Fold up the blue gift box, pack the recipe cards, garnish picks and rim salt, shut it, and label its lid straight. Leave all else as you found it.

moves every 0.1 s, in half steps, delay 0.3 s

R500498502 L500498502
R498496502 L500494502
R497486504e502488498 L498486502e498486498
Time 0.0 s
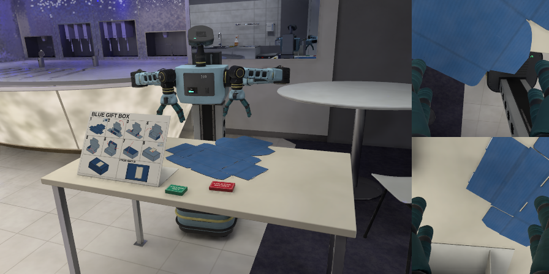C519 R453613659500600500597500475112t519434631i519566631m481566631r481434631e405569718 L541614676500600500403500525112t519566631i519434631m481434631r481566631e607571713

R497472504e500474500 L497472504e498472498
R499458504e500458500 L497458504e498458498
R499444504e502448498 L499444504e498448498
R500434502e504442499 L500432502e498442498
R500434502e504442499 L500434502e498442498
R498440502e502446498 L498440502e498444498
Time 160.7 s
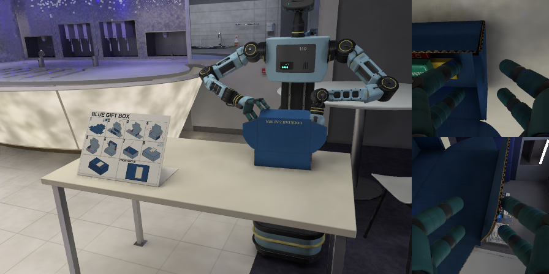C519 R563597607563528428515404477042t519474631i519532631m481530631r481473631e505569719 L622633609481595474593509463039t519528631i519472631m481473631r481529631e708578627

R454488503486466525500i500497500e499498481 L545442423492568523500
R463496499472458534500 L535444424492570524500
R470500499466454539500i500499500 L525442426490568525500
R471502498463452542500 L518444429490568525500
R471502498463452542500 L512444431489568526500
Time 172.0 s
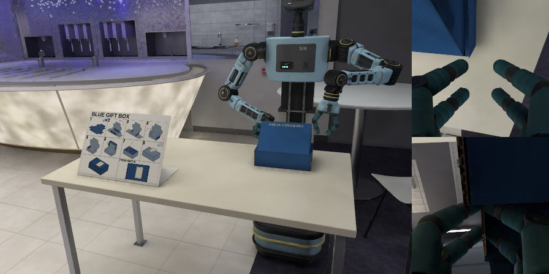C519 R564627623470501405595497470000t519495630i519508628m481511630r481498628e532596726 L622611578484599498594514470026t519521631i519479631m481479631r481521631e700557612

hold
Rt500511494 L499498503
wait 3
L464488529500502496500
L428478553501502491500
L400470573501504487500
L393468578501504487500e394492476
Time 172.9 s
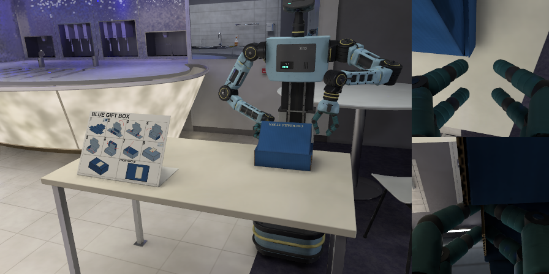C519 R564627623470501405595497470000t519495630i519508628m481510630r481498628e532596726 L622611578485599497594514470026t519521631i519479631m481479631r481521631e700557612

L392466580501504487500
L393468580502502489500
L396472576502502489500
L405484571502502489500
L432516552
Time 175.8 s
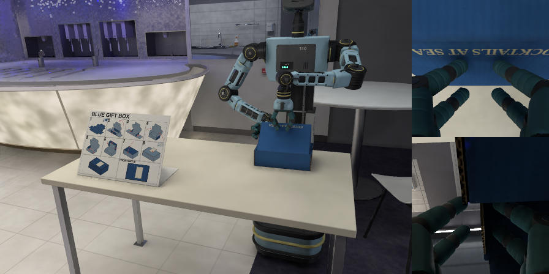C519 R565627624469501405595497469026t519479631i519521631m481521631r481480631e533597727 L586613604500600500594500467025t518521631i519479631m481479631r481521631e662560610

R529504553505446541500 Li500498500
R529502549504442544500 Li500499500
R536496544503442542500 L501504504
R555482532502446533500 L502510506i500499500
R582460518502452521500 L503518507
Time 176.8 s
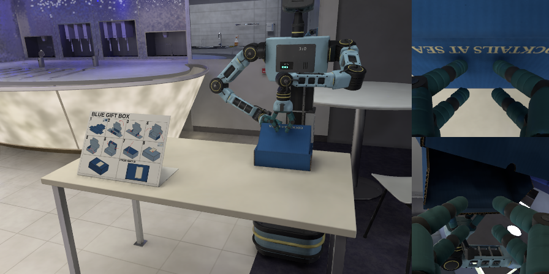C519 R586623643520500402593531519025t519479631i519521631m481521631r481479631e520585733 L586615605500600500594500467026t518521631i519479631m481479631r481521631e662561610

R515518460 L501506502
R504524471
R498524479 L503506503
R496526484 L503506503
R495524482 L503506503i500499501
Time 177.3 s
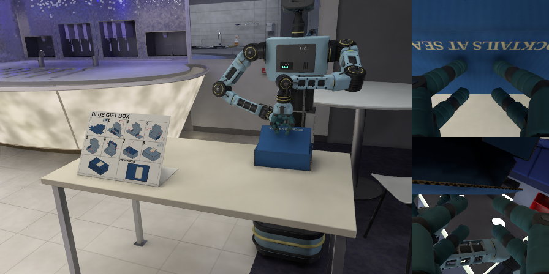C519 R599619636532499405590531530025t519479631i519521631m481521631r481479631e524590728 L586618606500600500594500467026t518521631i519478631m481479631r481521631e662562611

R495526482t500499500 L503506501
R495524481 L503508501i500500501
R495522482 L503510501
R495518482t500498500 L501510504
R498516488 L501510504
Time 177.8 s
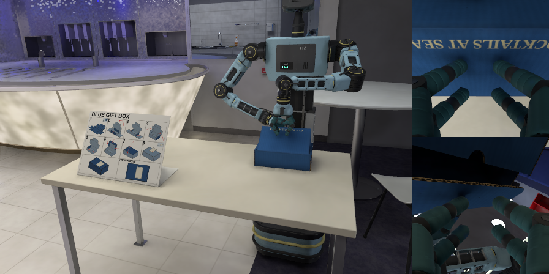C519 R598624631532499405590531531025t518480631i519521631m481521631r481479631e525592725 L586619606500600500594500467026t518521631i519478631m481479631r481521631e662563611

R498516494 L501512504
R500516500 L503516503
R503516501t501496501 L504522505e501502502
R502514506 L505528507
R499510513 L505534507t500500501
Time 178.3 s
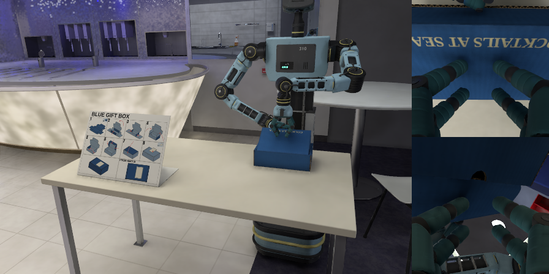C519 R597628629532499405590531531024t518481630i519521631m481521631r481479631e526593722 L586621606500600500594500467025t518521631i519479631m481479631r481521631e662564611

R491504527t501496501 L505540509t500499500i500503500m500503499r500496499
R480498544 L505544509t500496500i500508499m500508498r500491498
R458490557511496500500t500499500 L502534506t500493498i500513496m500513496r500487496
R426486563524488501500t500502500 L502522506i500509497m500509497r500491497
R394484558541480501500 L503522507t500498500i500502500m500502500r500498500
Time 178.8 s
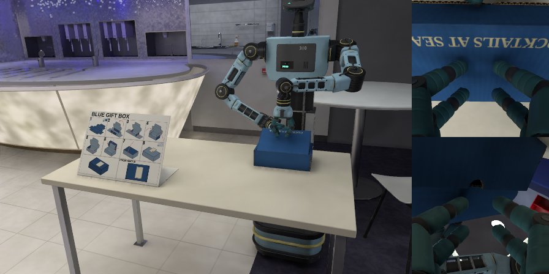C519 R597631631532500405590531530026t519478631i519521631m481521631r481479631e527593723 L587624607501600501594500467025t518520630i519479631m481480631r481521631e662564611

R368482547551472500500 L502522506t500507502i500490503m500490503r500510503
R371482528557478497500 L501522504t500509503
R398484509559490497500 L503518501t501509503
R432486496559502497500 L504514500t501506502i500494502
R458484491552506495500 L504510500i500497501
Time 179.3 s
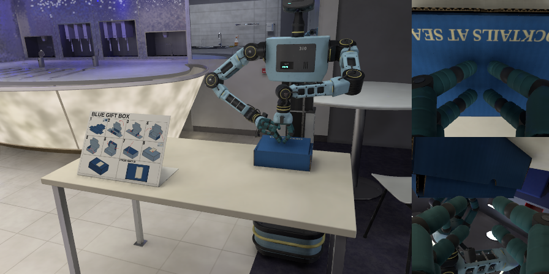C519 R581629642541518411586524545026t519479631i519521631m481521631r481479631e510574730 L587630608501600500594499467012t518515629i519487629m481487629r481513629e662566613

R472484489545504494500 L504508500i500499500
R478486487538504494500 L503508501
R477488485535506495500 L503508501t499502500
R475490486535506495500 L503508501
R473490487539506496500 Lt499501500
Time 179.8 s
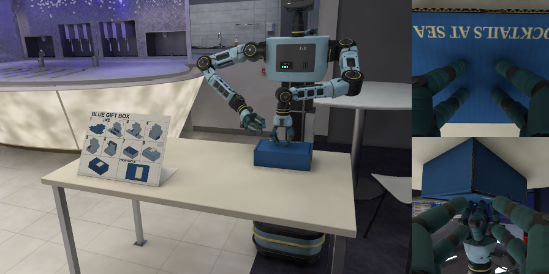C519 R564627643544550426586502552026t519479631i519521631m481521631r481479631e502554732 L587633608501600500594500467028t519523632i519479631m481479631r481521631e662567613

R472488483542506497500
R471488481544508496500 Lt500499500
R465488477550508496500 L503488501
R457486472562510495500e494476440 L503460501t500498500m500499501
R451482467573510494500 L502432499
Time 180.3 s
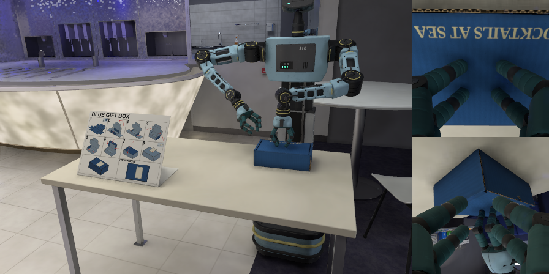C519 R558625639543567439588485546026t519479631i519521631m481521631r481479631e499545725 L587634608500600500594500467029t518524632i519479631m481479631r481521631e662568613

R450478466578512491500 L503418501
R461476470565510490500 L503428501t500499500
R479482478540506493500 L503456501
hold
R499496498506502500500
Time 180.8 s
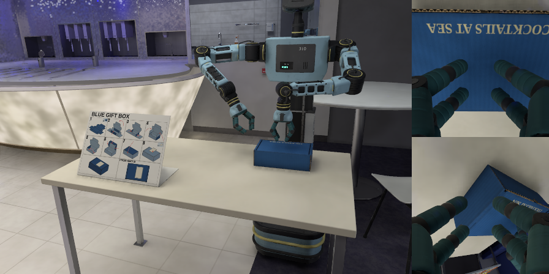C519 R547623634543587475590463525026t519479631i519521631m481521631r481479631e498539708 L587623608500600500594500467027t518522632i519479631m481478632r481521631e663564611

R503498501
hold
hold
R503500501
hold
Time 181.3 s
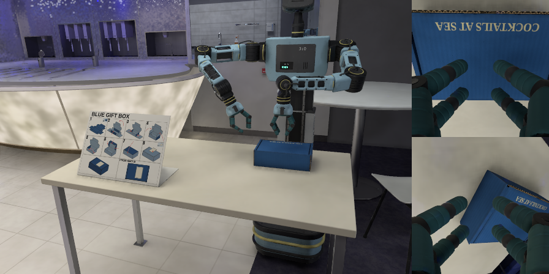C519 R545621632544588485589458518026t519479631i519521631m481521631r481479631e498539705 L587619608500600500594500467026t518521632i519479631m481478632r481521631e663563611

L504498500
hold
hold
hold
R490494534519524505500t500501500i500499500m500499500
R474490566536548510500r500501500
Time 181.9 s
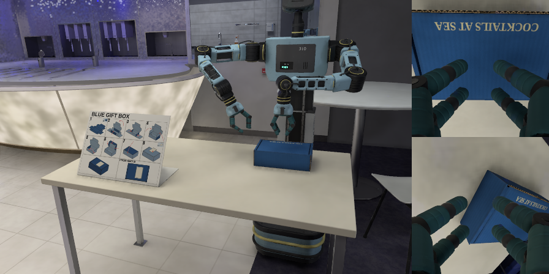C519 R545621632544588485589458518026t519479631i519521631m481521631r481479631e498539705 L587619608500600500594500467026t518521632i519479631m481478632r481521631e663563611

R464486591548566514500
R459484599553572516500
R460484601556574517500
R457486600558576516500
R459488599557576514500
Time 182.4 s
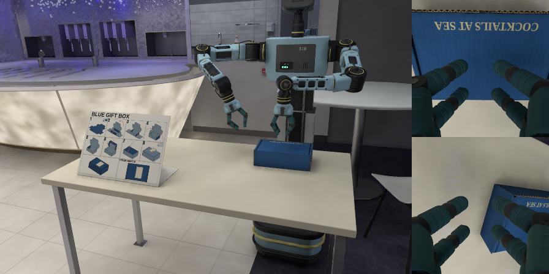C519 R541620642536593492592463486024t519480631i519520631m481520631r481480631e498538711 L587619608500600500594500467026t518521632i519479631m481478632r481521631e663563611

R456488598557576514500
R457486600557574514500
R457486600558574516500
R457486600558574516500
R457488600558576516500
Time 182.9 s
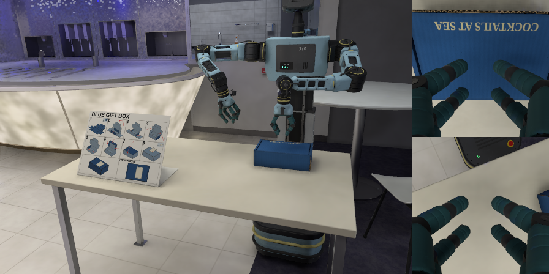C519 R531617663528595513570489429024t519480631i519520631m481520631r481480631e498539725 L587619608500600500594500467026t518521632i519479631m481478632r481521631e663563611

R455488601558576516500
R456488603558576516500
R456486603557574514500
R456486603557574514500
R455486601557574514500
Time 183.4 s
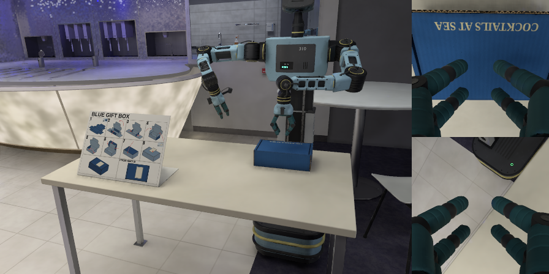C519 R521615685531589535522529407024t519480631i519520631m481520631r481480631e501541737 L587619608500600500594500467026t518521632i519479631m481478632r481521631e663563611

R455488601558574516500
R454488603560576516500e517490532
R456488598555572515500e515484528
R470492572538550511500e508484516
R485494538522526507500
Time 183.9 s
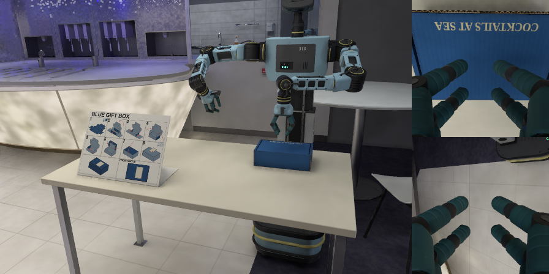C519 R512612706545576547470563428024t519480631i519520631m481520631r481480631e506542748 L587619608500600500594500467026t518521632i519479631m481478632r481521631e664563611

hold
hold
hold
hold
B500498501
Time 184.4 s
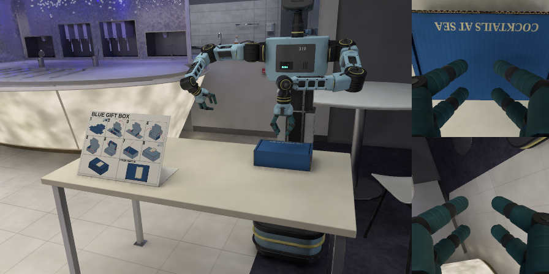C519 R506610717555568549449573455024t519480631i519520631m481520631r481480631e508540752 L587619608500600500594500467026t518521632i519479631m481478632r481521631e664563611

B502493502
B504486505
B506479508
R498502501 L498500501500498500500 B507471511
B509464513
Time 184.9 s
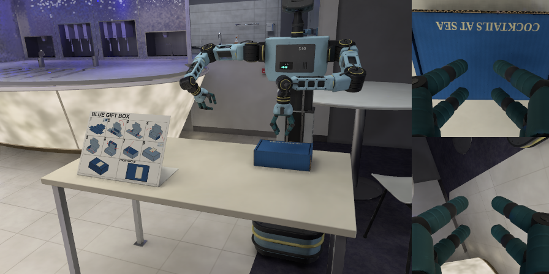C519 R504610717554568549449573455024t519480631i519520631m481520631r481480631e505540751 L585619608500600500594500467026t518521632i519479631m481478632r481521631e661563611

B510458515
B512454516
B514449518
B515445520
L500500500 B515442521
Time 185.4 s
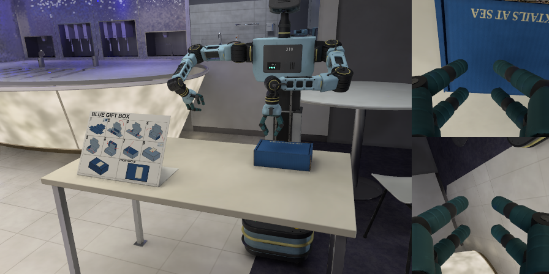C519 R483610713552568552452573452024t519480631i519520631m481520631r481480631e483540747 L570619608500600500596500473026t518521632i519479631m481478632r481521631e646563615

B516440522
B516439522
B516439522
B516440521
B516442521
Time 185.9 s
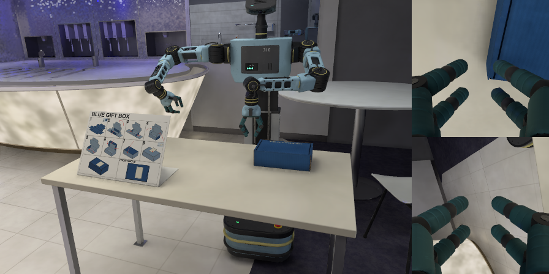C519 R455610705548568555455573449024t519480631i519520631m481520631r481480631e455540740 L548619606500600500598500480026t518521632i519479631m481478632r481521631e627563619

B515445520
B513449519
B512453517
B511459515
B509465513
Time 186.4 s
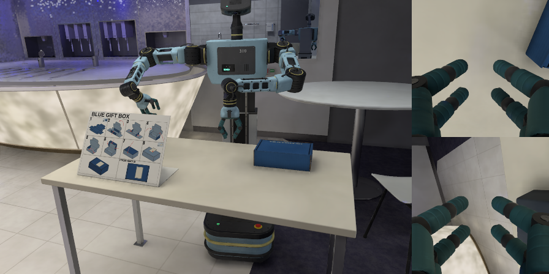C519 R424611694544568559459573446024t519480631i519520631m481520631r481480631e421540729 L525619603500600500599500487026t518521632i519479631m481478632r481521631e602563622

B507471511
B506477508
B504485505
B502493502
hold
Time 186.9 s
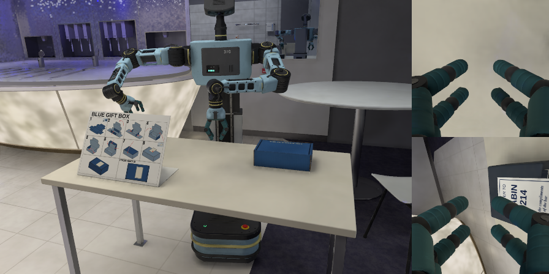C519 R405611686541568561462573444024t519480631i519520631m481520631r481480631e399539720 L510619600500600500600500492026t518521632i519479631m481478632r481521631e585563623

hold
hold
hold
hold
hold
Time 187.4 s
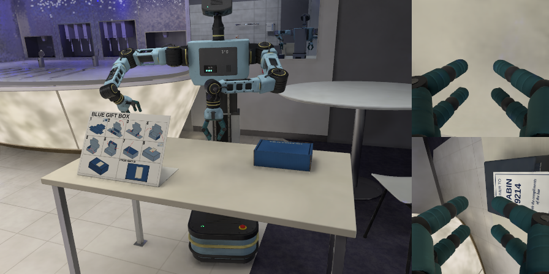C519 R403610685540568561462573443024t519480631i519520631m481520631r481480631e395539719 L509619600500600500600500493026t518521632i519479631m481478632r481521631e582563622

hold
hold
R497524486
R489552473
R482572460
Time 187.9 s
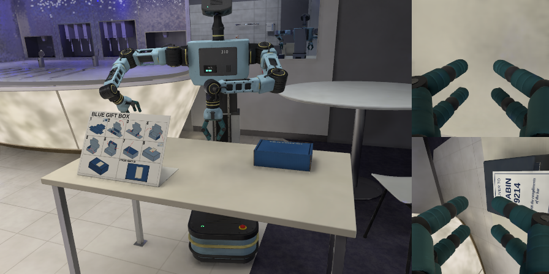C519 R402610685540568561462573443024t519480631i519520631m481520631r481480631e395540718 L508619600500600500600500493026t518521632i519479631m481478632r481521631e581563622

R481572458
R489550471
R497526486
hold
hold
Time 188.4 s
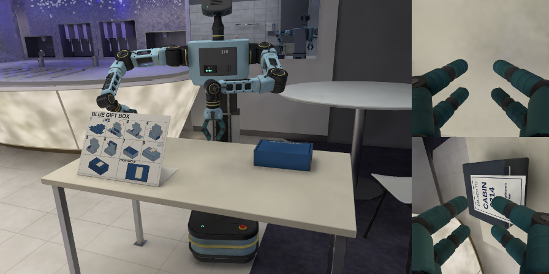C519 R399622678541567562463574444024t519480631i519520631m481520631r481480631e392541707 L508619599500600500600500493026t518521632i519479631m481478632r481521631e581563622

hold
hold
hold
hold
hold
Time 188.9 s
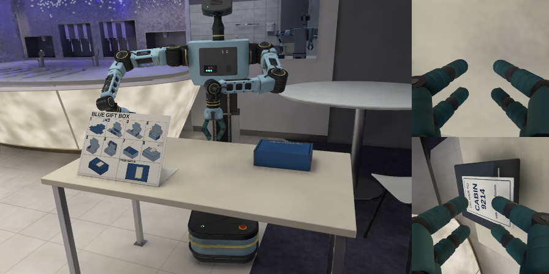C519 R399624677540568561462573443024t519480631i519520631m481520631r481480631e392541703 L508619600500600500600500493026t518521632i519479631m481478632r481521631e581563622

R504498502
hold
R502498500
hold
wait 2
R497518492494500505500
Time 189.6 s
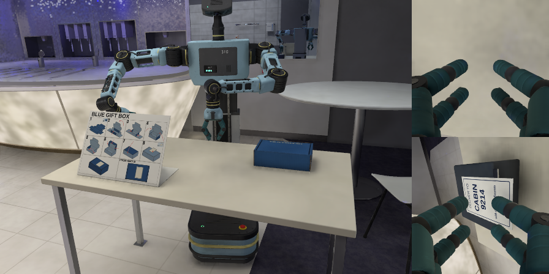C519 R399624677540568561462573443024t519480631i519520631m481520631r481480631e392541703 L508619600500600500600500493026t518521632i519479631m481478632r481521631e581563622

R492536483491500507500
R492550483
R495552488496500502500
R500542504502500498500
R507528513506500495500
R508514515
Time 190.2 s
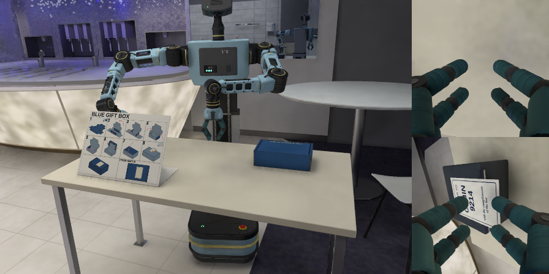C519 R398630674539571559461571441024t519480631i519520631m481520631r481480631e392543698 L508619600500600500600500493026t518521632i519479631m481478632r481521631e581563622

hold
hold
hold
R502498502
hold
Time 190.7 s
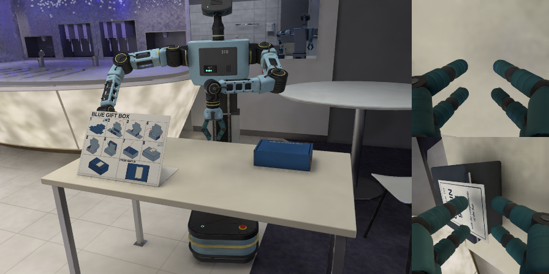C519 R398635676540568561462573443024t519480631i519520631m481520631r481480631e392544695 L508619600500600500600500493026t518521632i519479631m481478632r481521631e581563622

R502498504
R505498508
R507498509
hold
hold
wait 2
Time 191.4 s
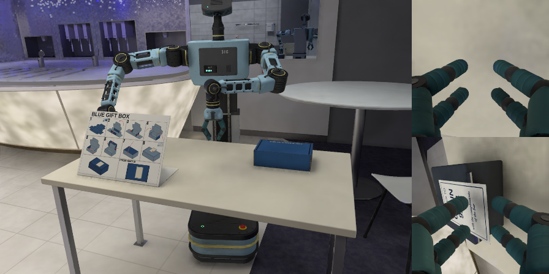C519 R399635676540569561462573443024t519480631i519520631m481520631r481480631e392544696 L508619600500600500600500493026t518521632i519479631m481478632r481521631e581563622

Rt500506500i500495500m500495500r500504500
hold
Rt500506500i500495500m500495500r500504500
Rt500506500i500495500m500495500r500504500
Rt500506500i500495500m500495500r500504500
Rt500506500i500495500m500495500r500504500
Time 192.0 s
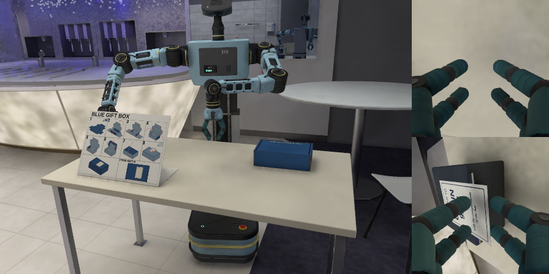C519 R399635677540568561462573443017t519484631i519517631m481517631r481482631e392544696 L508619600500600500600500493026t518521632i519479631m481478632r481521631e581563622

Rt500506500i500495500m500495500r500504500
Rt500505500i500495500m500495500r500504500
Rt499501500i500495500m500495500r500504501
R502498502i500498499m500495500r500504500
Ri500499499m500500499r500505500
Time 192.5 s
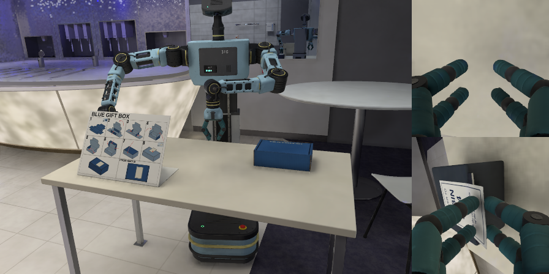C519 R399635677540569561462573443003t519492632i519511631m481511631r481487631e392544696 L508619600500600500600500493026t518521632i519479631m481478632r481521631e581563622

Rt500504498i500495498m500496498r500503499
Rt500509496i500488495m500490495r500509496
Rt500513494i500482492m500482492r500514493
Rt500514493i500481490m500481490r500516491
Ri500483492m500482491
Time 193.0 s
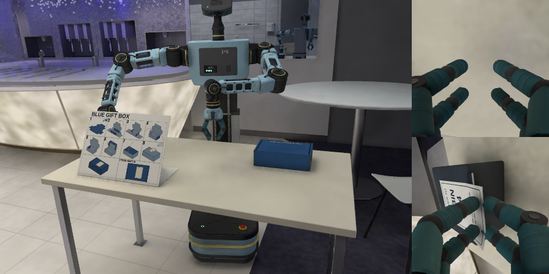C519 R399635677540568561462573443001t518492632i519509631m481509631r481492632e392544696 L508619600500600500600500493026t518521632i519479631m481478632r481521631e581563622

Rt500513494m500483491r500515492
hold
hold
hold
R500496500
R500492500
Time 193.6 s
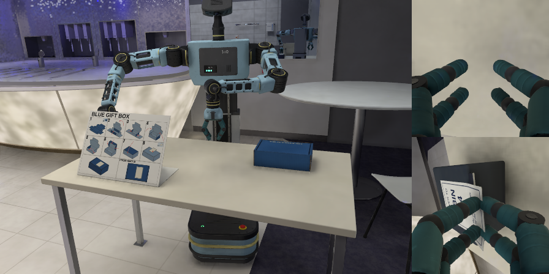C519 R399635677540568561463573443000t519494631i519506631m481506631r481493630e392544696 L508619600500600500600500493026t518521632i519479631m481478632r481521631e581563622

R500474498500500502500
R500448496
R500420498498500502500
R505394508496500502500
R507378513494500505500
R510370517494500505500
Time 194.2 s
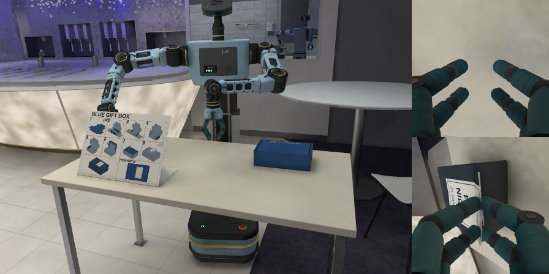C519 R399631676540568561462573443000t519494631i519506631m481505630r481493630e392543698 L508619600500600500600500493026t518521632i519479631m481478632r481521631e581563622

R510392515e515494561
R505434512e510502535
R503472506502500500500
hold
hold
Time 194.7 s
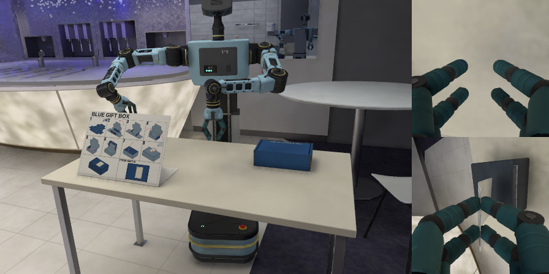C519 R400608678538573557460569440000t519495631i519506631m481505630r481493630e394539716 L508619600500600500600500493026t518521632i519479631m481478632r481521631e581563622

hold
Ri500484491m500486492
hold
B499502499
R502498502 B497508497
